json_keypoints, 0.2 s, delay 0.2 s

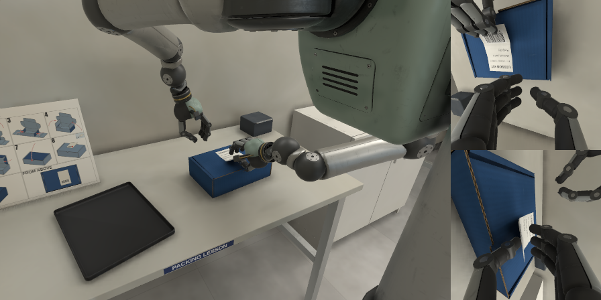R 494 -1 112, 87 7 -49, 49 3 87, 14, tips 0 -16 145, 23 15 146, 0 15 146, -23 15 146. L 611 97 155, -3 -31 -95, 8 95 -31, 13, tips 0 16 145, 23 -15 146, 0 -14 146, -23 -14 146. Base. Camera -189 439 577, 76 -43 -48, -48 -88 2
{"right": {"points": [389.4, -9.8, 170.4, 485.7, -2.0, 97.2, 502.1, -0.9, 126.6], "thumb": [0.0, -16.1, 144.5], "index": [23.0, 14.7, 146.5], "middle": [0.0, 15.3, 146.4], "ring": [-23.0, 14.9, 146.4]}, "left": {"points": [614.0, 134.5, 268.8, 612.3, 112.7, 149.6, 609.6, 81.5, 160.0], "thumb": [0.0, 16.4, 145.1], "index": [23.0, -14.7, 146.4], "middle": [0.0, -14.3, 146.3], "ring": [-23.0, -14.0, 146.2]}, "base": [0.0, 0.0, 0.000]}

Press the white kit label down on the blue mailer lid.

{"right": {"points": [389.7, -10.9, 169.7, 486.0, -2.3, 96.7, 502.1, -1.1, 125.6], "thumb": [0.0, -15.1, 145.5], "index": [23.0, 14.8, 146.4], "middle": [0.0, 15.9, 146.7], "ring": [-23.0, 14.9, 146.0]}, "left": {"points": [611.9, 117.5, 266.7, 610.2, 99.1, 147.0, 605.7, 67.9, 156.4], "thumb": [0.0, 16.6, 145.1], "index": [23.0, -14.8, 146.3], "middle": [0.0, -13.4, 145.6], "ring": [-23.0, -14.1, 146.2]}, "base": [-0.1, 0.0, 0.000]}
